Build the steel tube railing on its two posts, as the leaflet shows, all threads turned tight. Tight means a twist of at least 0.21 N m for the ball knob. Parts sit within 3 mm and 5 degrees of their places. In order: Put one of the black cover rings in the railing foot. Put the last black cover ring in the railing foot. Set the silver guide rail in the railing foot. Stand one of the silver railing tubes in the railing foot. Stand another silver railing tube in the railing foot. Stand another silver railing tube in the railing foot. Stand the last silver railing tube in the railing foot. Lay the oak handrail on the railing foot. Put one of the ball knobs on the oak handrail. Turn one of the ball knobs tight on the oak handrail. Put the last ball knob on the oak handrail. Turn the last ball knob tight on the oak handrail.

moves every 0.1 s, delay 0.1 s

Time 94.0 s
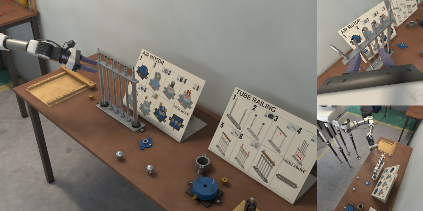C536 R432716615587547511509507401055e295691640

R487520505505508517500
R485519522505508517500
R484518533505508516500e497452491
R483518538505508516500
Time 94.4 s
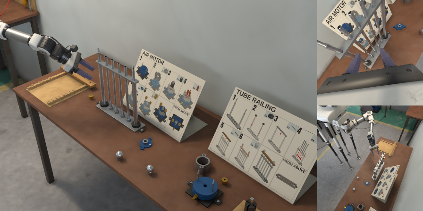C536 R426724619574567506494515401055e296672639

R483517539505508516500
R483517539505508516500
R482518538505508517500
R482518539505508517500
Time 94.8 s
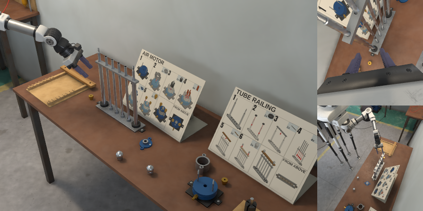C536 R419732636557582504479519404055e297660636

R482517539506508516500
R482517539506508516500
R482517540506507517500
R482517540506507517500
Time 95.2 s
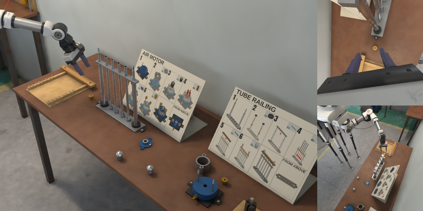C536 R411740653536593506463520409055e302662638

R482516540506508516500
R482516540505508516500
R482516540505507516500
R482516540506507516500
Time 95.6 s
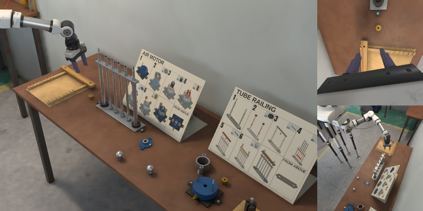C536 R403747671513599510448515416055e310664639

R482516540506508516500
R482515541506508516500
R482515541506507517500
R483516540506507516500
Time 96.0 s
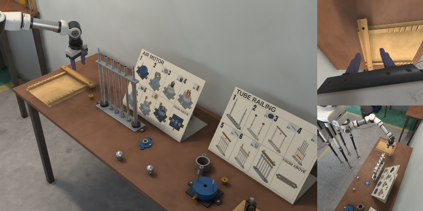C536 R395754688491598518436508424055e321667640

R485519535505506513500
R487523528504505510500
R491529518503503507500
R495531510
